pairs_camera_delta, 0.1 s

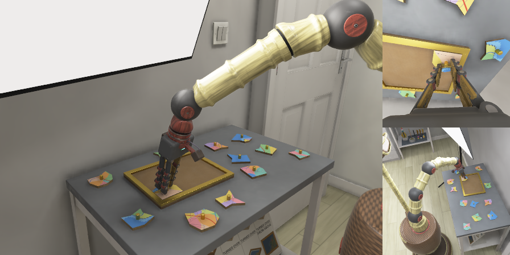R -77 170 922, -23 82 52, -63 28 -72, 24. Base. Camera 529, 1 -94 -35

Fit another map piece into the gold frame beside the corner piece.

position x=-1 y=-6 z=-3 rotation rx=+0.0 ry=-0.1 rz=+0.1 | base forward=+0 left=+0 turn_left=+0.0
